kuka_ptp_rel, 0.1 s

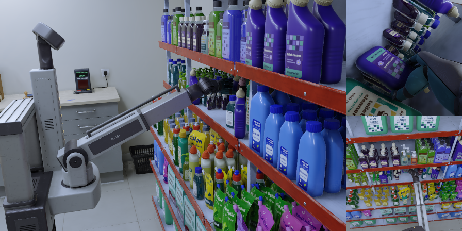R joints -2 113 216 45 -44 -124, 895 112 447, 97 -10 -22, 10 100 0, 83, tips 19 2 123, 21 101 120, 4 99 123, -12 103 120, -28 97 101. Torso joints 513. Base. Camera 167 -1564 832, 21 94 -27, 97 -23 -4

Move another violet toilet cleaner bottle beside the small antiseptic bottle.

GRIP(68.1)
SET_thumb({thumb_x -1.6, thumb_y -0.1, thumb_z -0.9})
SET_ring({ring_x -0.3, ring_y 0.8, ring_z -1.0})
